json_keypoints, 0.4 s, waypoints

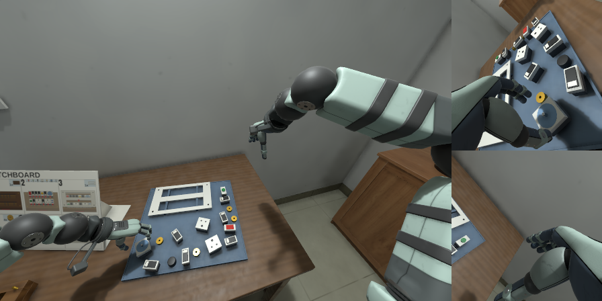R 511 -232 1127, 0 0 -100, 100 0 0, 81, tips 13 -10 103, 18 89 104, 3 90 105, -11 90 102. L 442 208 862, 0 0 -100, -31 95 0, 55, tips 13 -6 104, 20 -73 106, 6 -74 105, -8 -34 55. Base. Camera 139 -22 1414, 78 -21 -59, -26 -97 0
{"right": {"points": [511.5, -231.9, 1247.3, 461.1, -231.9, 1127.4, 561.7, -231.9, 1127.3], "thumb": [12.5, -10.3, 103.3], "index": [17.8, 89.0, 104.3], "middle": [3.3, 89.6, 105.3], "ring": [-10.5, 89.9, 102.2]}, "left": {"points": [441.6, 208.7, 981.7, 430.2, 244.0, 861.6, 453.4, 172.5, 861.9], "thumb": [13.1, -5.7, 104.3], "index": [19.6, -73.5, 105.6], "middle": [5.5, -73.5, 105.4], "ring": [-8.5, -34.1, 55.4]}, "base": [0.0, 0.0, 0.000]}

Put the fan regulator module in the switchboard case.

{"left": {"points": [442.6, 205.5, 934.3, 431.2, 240.8, 814.1, 454.4, 169.2, 814.4], "thumb": [13.2, -5.5, 104.2], "index": [19.6, -74.0, 105.1], "middle": [5.5, -74.2, 105.3], "ring": [-8.5, -33.7, 55.0]}}
